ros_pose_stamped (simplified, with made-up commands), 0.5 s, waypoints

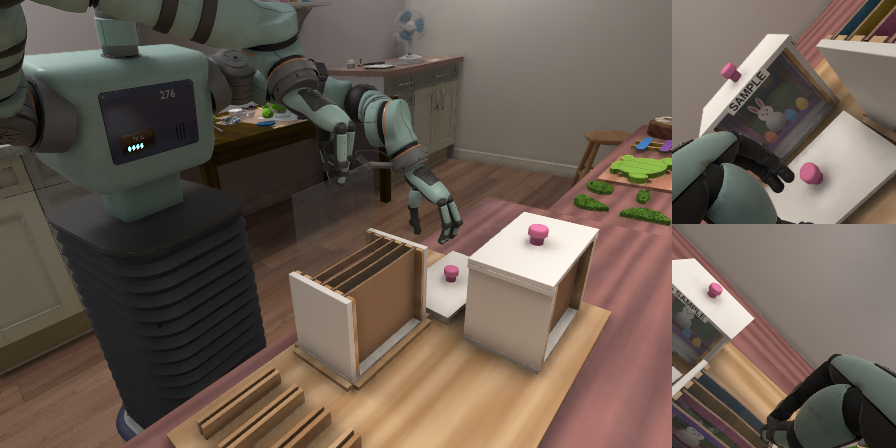R 565 -22 1033, 4 -3 -100, 97 -23 5, 0, tips 13 33 105, 14 45 106, 5 37 57. L 611 171 877, 0 0 -100, -99 12 0, 38, tips 13 -14 104, 18 -64 105, 4 -65 105. Base. Camera 877 -419 1207, -56 70 -43, 80 60 -7
right_pose: {position: {x: 0.5649, y: -0.0215, z: 1.0328}, orientation: {x: 0.784, y: 0.620, z: 0.008, w: 0.024}}
right_gripper: {position: 0.0000}
right_thumb: {thumb_x: 0.0132, thumb_y: 0.0335, thumb_z: 0.1050}
right_index: {index_x: 0.0141, index_y: 0.0448, index_z: 0.1058}
right_middle: {middle_x: 0.0053, middle_y: 0.0370, middle_z: 0.0571}
left_pose: {position: {x: 0.6110, y: 0.1708, z: 0.8770}, orientation: {x: 0.664, y: -0.748, z: 0.000, w: 0.001}}
left_gripper: {position: 0.0379}
left_thumb: {thumb_x: 0.0128, thumb_y: -0.0140, thumb_z: 0.1043}
left_index: {index_x: 0.0177, index_y: -0.0643, index_z: 0.1054}
left_middle: {middle_x: 0.0036, middle_y: -0.0647, middle_z: 0.1049}
base: {forward: 0.0000, left: 0.0000, turn_left: 0.000}

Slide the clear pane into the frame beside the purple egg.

right_pose: {position: {x: 0.5639, y: -0.0207, z: 0.9764}, orientation: {x: 0.784, y: 0.620, z: 0.007, w: 0.032}}
right_gripper: {position: 0.0001}
right_thumb: {thumb_x: 0.0143, thumb_y: 0.0393, thumb_z: 0.1033}
right_index: {index_x: 0.0149, index_y: 0.0390, index_z: 0.1039}
right_middle: {middle_x: 0.0052, middle_y: 0.0370, middle_z: 0.0576}
left_pose: {position: {x: 0.6109, y: 0.1709, z: 0.8770}, orientation: {x: 0.664, y: -0.748, z: 0.000, w: 0.001}}
left_gripper: {position: 0.0380}
left_thumb: {thumb_x: 0.0131, thumb_y: -0.0141, thumb_z: 0.1043}
left_index: {index_x: 0.0177, index_y: -0.0645, index_z: 0.1054}
left_middle: {middle_x: 0.0036, middle_y: -0.0655, middle_z: 0.1050}
base: {forward: -0.0001, left: 0.0002, turn_left: 0.001}
